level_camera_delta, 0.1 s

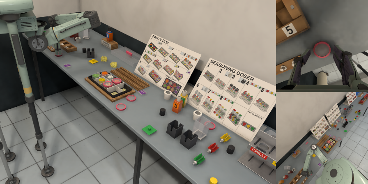R -574 784 1693, 0 100 0, 28 0 -96, 70. Base. Camera 819, 4 55 83, 100 -7 0

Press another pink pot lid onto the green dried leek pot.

R500513500500500500500 B500500500
